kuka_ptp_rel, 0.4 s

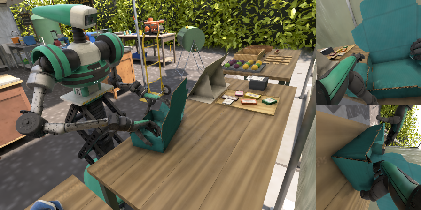R joints 28 47 -47 105 63 -32 -79, 516 -99 56, 73 7 -68, -10 100 -1, 58, tips 15 11 124, 21 83 125, 4 83 125, -13 83 122, -28 86 110. L joints -20 13 -18 131 -22 -50 58, 413 123 71, 41 -28 -87, -88 -38 -29, 96, tips 15 33 110, 21 -126 111, 4 -127 112, -12 -127 108, -30 -122 87. Torso joints 287. Base. Camera 944 -679 618, -49 74 -46, 86 51 -9

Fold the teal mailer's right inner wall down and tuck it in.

R: PTP_REL {A1 -0.04, A2 0.05, A3 0.02, A4 0.07, A5 -0.01, A6 0.02, A7 0.03}
R: GRIP(57.4)
L: PTP_REL {A1 7.18, A2 2.54, A3 0.65, A4 -4.11, A5 13.14, A6 -5.21, A7 -4.62}
L: SET_thumb({thumb_x 0.0, thumb_y -3.5, thumb_z 1.7})
L: SET_index({index_x 0.1, index_y 2.7, index_z 1.3})
L: SET_middle({middle_x 0.0, middle_y 1.4, middle_z 0.7})
L: SET_ring({ring_x -0.1, ring_y 5.1, ring_z 4.6})
L: SET_little({little_x 1.1, little_y 5.4, little_z 5.2})
